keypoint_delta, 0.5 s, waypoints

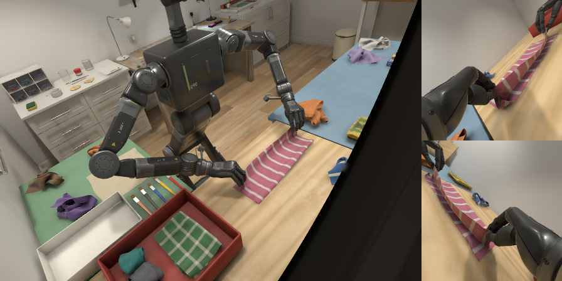R -5 766 650, 57 82 -9, 81 -57 -12, 0, tips 15 40 125, 22 52 126, 5 52 126, -13 47 122, -28 49 110. L 270 766 920, 5 82 -57, -7 57 82, 0, tips 15 -44 124, 23 -53 126, 4 -50 126, -12 -47 121, -28 -49 110. Base. Camera 1619, -11 64 76, 99 17 0

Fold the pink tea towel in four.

R504496497t502524490i498486494m500493497r500500500l500500500 L503497498t502480491i497515494m501507497r500500500l500500500 B500500500
